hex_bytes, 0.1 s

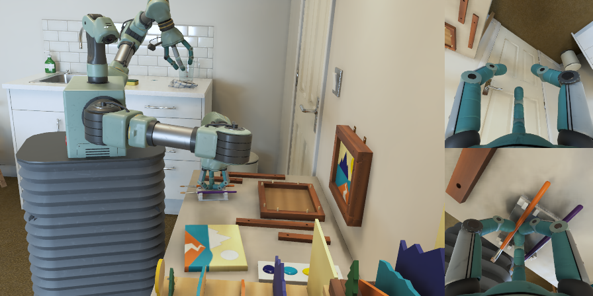R -13 577 1307, -2 99 15, 13 16 -98, 4, tips 0 -15 133, 6 5 132, -7 5 132. L -149 201 1645, 37 91 17, -84 24 49, 47, tips 0 32 147, 27 -16 146, -27 -16 146. Base. Camera 593, 1 31 95, 100 -4 0

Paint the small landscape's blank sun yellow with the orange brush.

800800800800800800FFF800800800800800800800800800800800800800800800AAE800800800800800800800800800800800800
